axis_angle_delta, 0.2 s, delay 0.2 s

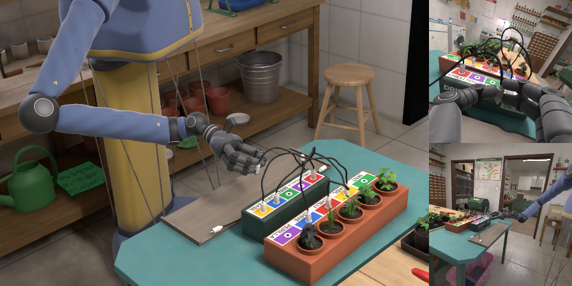R 718 -446 928, 94 -23 -23, -17 -95 25, 6, tips 0 -16 159, 15 12 160, -15 13 161. Base. Camera 1501 -1843 1878, -49 73 -47, 85 52 -7

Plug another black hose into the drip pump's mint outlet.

position: 4.4 1.0 -0.6; rotation: 0.24 -0.83 -0.49 13.9; gripper: 0.0; thumb: 0.0 0.4 -0.2; index: 0.0 -0.4 -0.2; middle: 0.0 -0.4 -0.2
base: 0.0 0.0 0.0
